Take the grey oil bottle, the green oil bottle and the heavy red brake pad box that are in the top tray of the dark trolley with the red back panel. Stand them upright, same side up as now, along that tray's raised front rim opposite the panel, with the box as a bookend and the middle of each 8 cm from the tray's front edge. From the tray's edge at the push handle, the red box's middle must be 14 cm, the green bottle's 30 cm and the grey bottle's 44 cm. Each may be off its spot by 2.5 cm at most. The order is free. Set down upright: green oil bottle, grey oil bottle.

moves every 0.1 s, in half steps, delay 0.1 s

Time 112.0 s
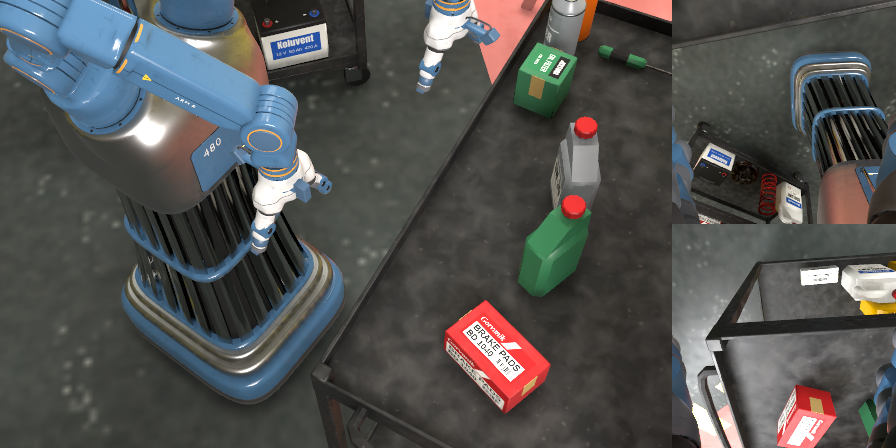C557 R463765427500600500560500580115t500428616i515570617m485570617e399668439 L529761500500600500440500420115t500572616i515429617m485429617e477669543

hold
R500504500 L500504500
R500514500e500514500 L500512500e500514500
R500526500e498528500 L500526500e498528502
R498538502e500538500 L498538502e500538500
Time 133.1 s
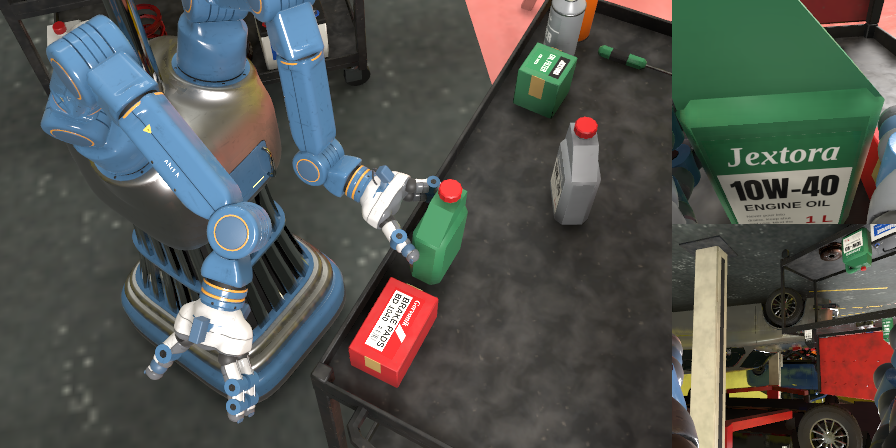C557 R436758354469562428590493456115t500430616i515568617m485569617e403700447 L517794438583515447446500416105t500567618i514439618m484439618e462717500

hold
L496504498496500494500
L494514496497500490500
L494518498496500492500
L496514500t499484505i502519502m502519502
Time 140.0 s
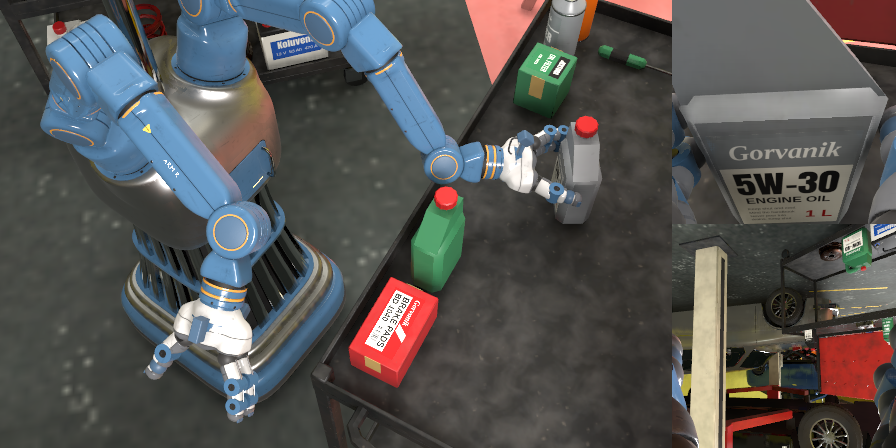C557 R436758354469562428590493456115t500430616i515568617m485569617e403700447 L579799467599514497497500400103t500566617i515441617m485441617e483738505

L476450501500508500500
L454448502500516498500
L432462505500524498500i503526500m503526500
L418480506498530498500
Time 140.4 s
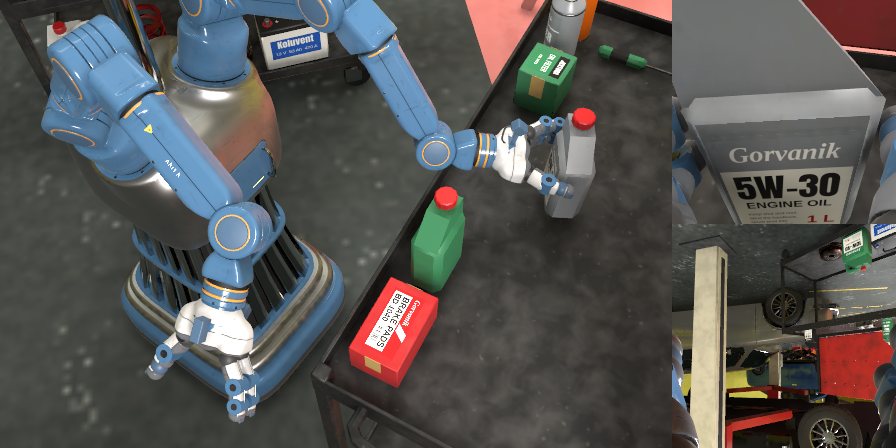C557 R436758354469562428590493456115t500430616i515568617m485569617e403700447 L574792467598515491491500400103t500566618i513440617m483441617e480728508

L412490508498532498500
L410492506500532498500
L410492504500532498500
L412494504498532498500
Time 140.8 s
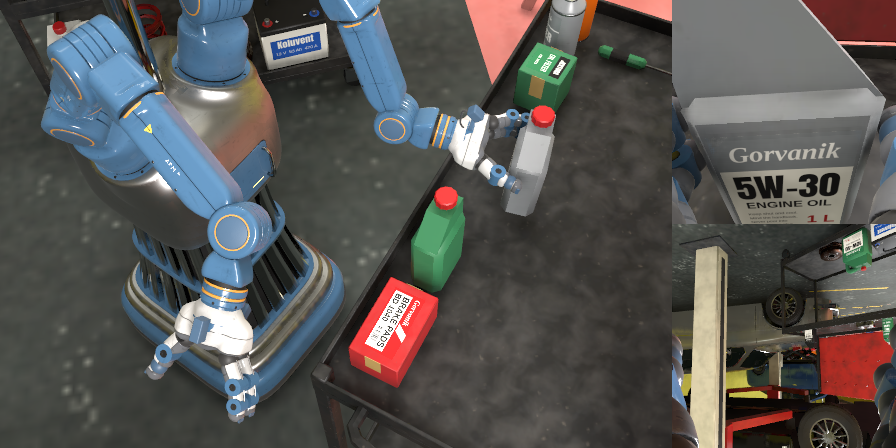C557 R436758354469562428590493456115t500430616i515568617m485569617e403700447 L555790469593515468467500405103t500566618i513440617m483441617e477716516

L424502502498526498500t500477505i504526500m504526500
L440512501498516498500
L456514498500508498500
L470512497
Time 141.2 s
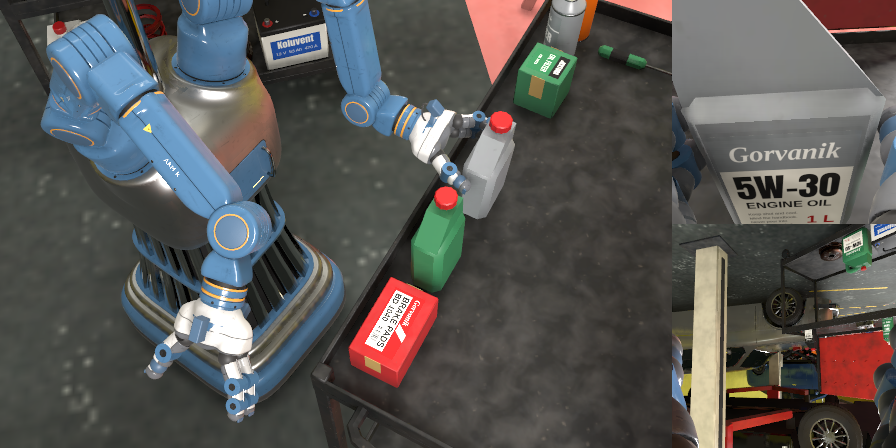C557 R436757354469562428590493456115t500430616i515568617m485569617e403700447 L539791469586515451450500413103t500566617i514441618m483441617e476712520

L486504497
L496500500498500498500
hold
hold
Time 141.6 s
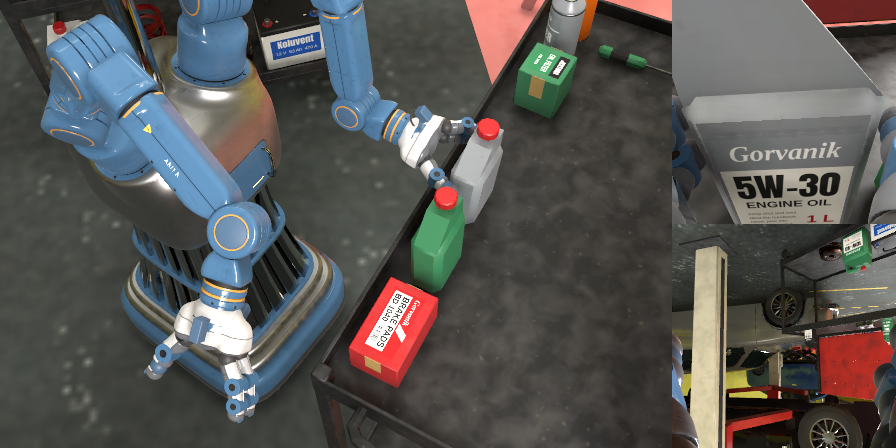C557 R436758354469562428590493456115t500430616i515568617m485569617e403700447 L535794469585514449449500414103t500567617i514441618m484441617e476713519

L498504500496500494500t499477505i504526500m504526500e501516482
L496514500495500490500
L496518500497500490500
L498516502t499483504i502519501m502520501
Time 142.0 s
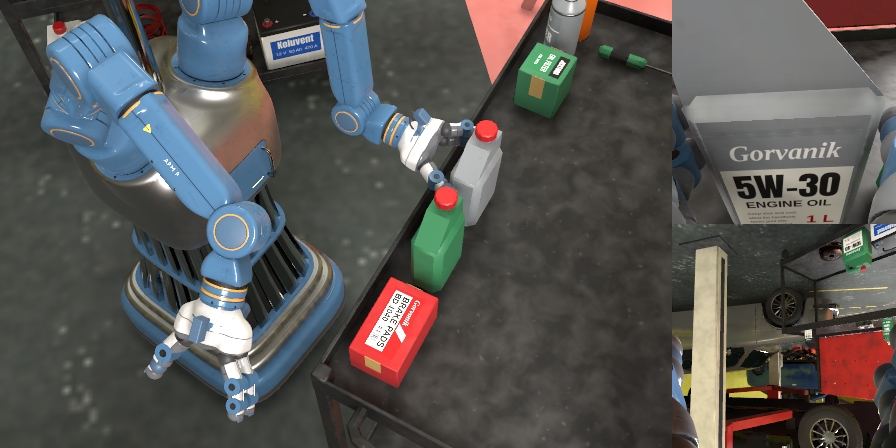C557 R436758354469562428590493456115t500430616i515568617m485569617e403700447 L535796469585511449449500414103t500567617i514441618m484441617e476716515

L498510502t500494502i501507501m501507501
L498502502t500501500i500499500m500499500
Lt500501500i500499500m500499500
Li500499500m500498500
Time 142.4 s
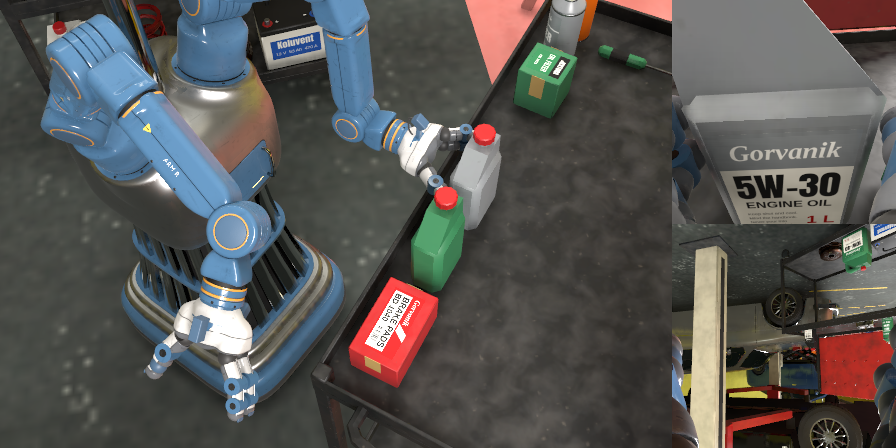C557 R436757354469562428590493456115t500430616i515568617m485569617e403700447 L535799469586508449449500414106t500568617i514440618m484440617e478719513

L498502500i500498501
Lt500500501i500494501m500494501
Lt500501500i500491500m501493501
Lt500502500i501492499
Lt500502499i501496499m501496500
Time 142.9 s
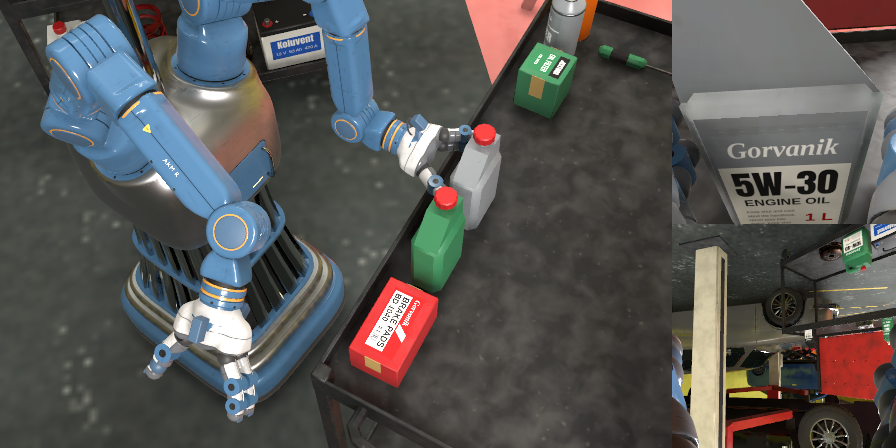C557 R436758354469562428590493456115t500430616i515568617m485569617e403700447 L534799469586508449449501414115t500570616i514432618m484433618e478720513

Li501500500
L498500502
L483498511
L465494522i500501500
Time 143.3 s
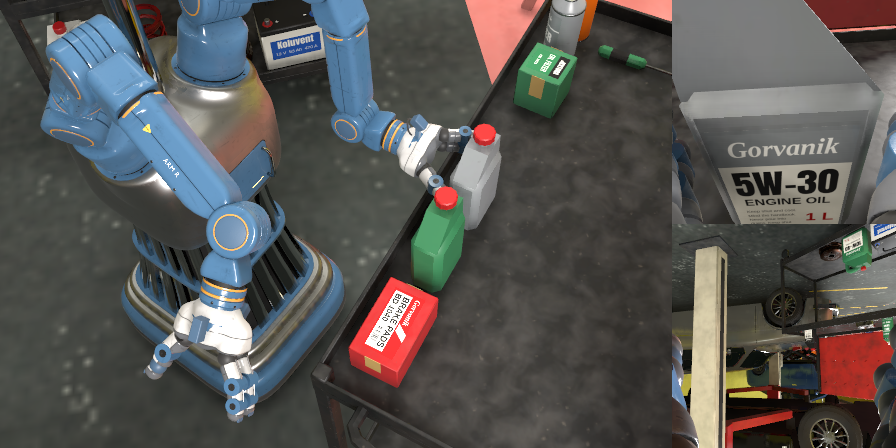C557 R436758354469562428590493456115t500430616i515568617m485569617e403700447 L534799469586508449449501414115t500572616i515429617m485429618e478720513

L448490535
L443484549500500502500
L471468563505500510500
L502454574513500521500
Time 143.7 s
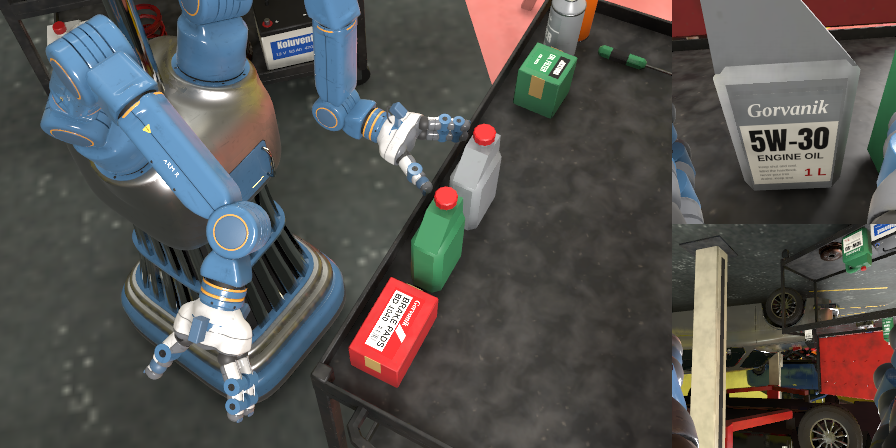C557 R436758354469562428590493456115t500430616i515568617m485569617e403700447 L524797476586509449449500414115t500572615i515430617m485429618e476716516

L522446579515500525500
L530444578515500525500
L531450568515500523500
L527456557511500521500
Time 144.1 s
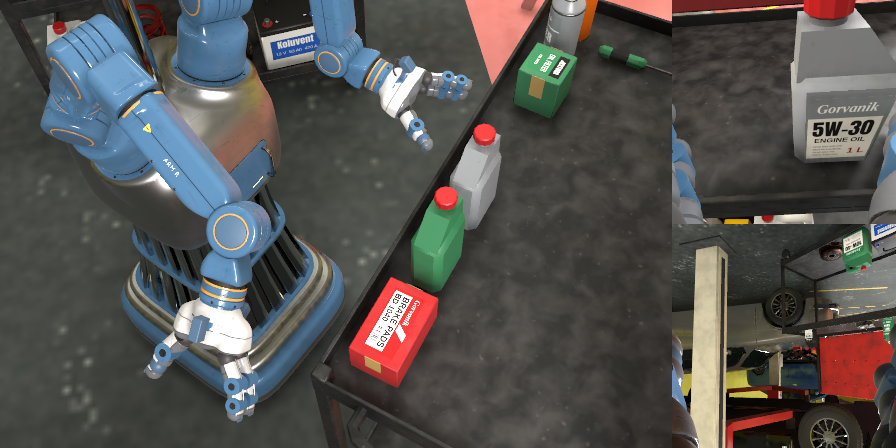C557 R436757354469562428590493456115t500430616i515568617m485569617e403700447 L528786493582528451449501414115t500572615i515430617m485429618e468698541

L522466543507500516500
L514478531505500510500
L507490514504500504500
hold
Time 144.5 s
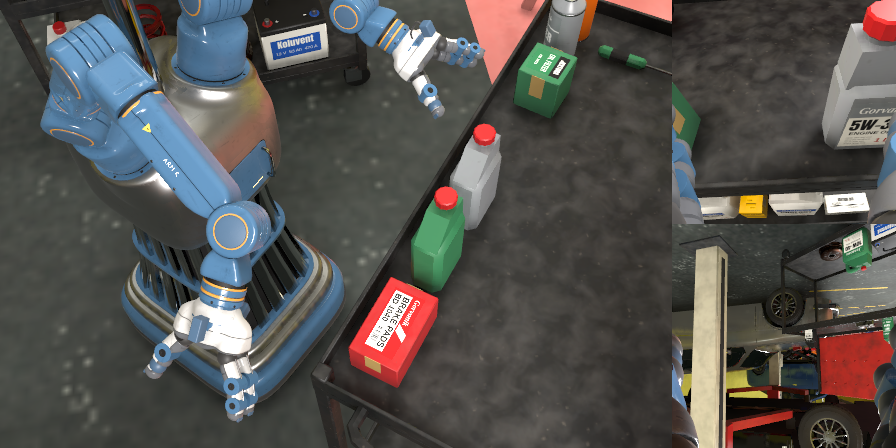C557 R436757354469562428590493456115t500430616i515568617m485569617e403700447 L533778503578541453449500414115t500572615i515430617m485429618e459692558

hold
L498498500
hold
hold
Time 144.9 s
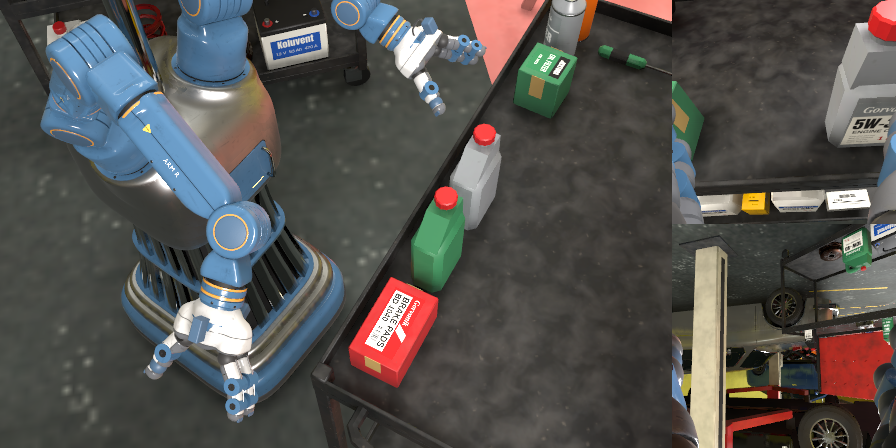C557 R436758354469562428590493456115t500430616i515568617m485569617e403700447 L533778503578542453449501414115t500572615i515430617m485429618e459691559

L500500500
hold
hold
hold
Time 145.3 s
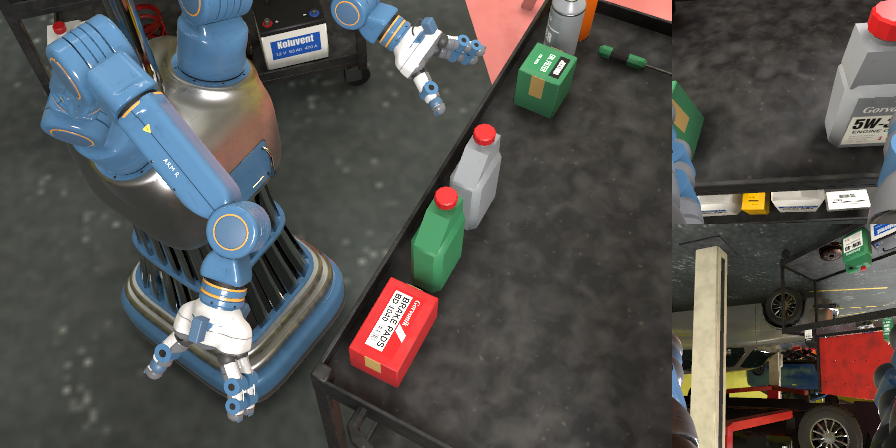C557 R436757354469562428590493456115t500430616i515568617m485569617e403700447 L533778503578542453449500414115t500572615i515430617m485429618e459691559

hold
hold
hold
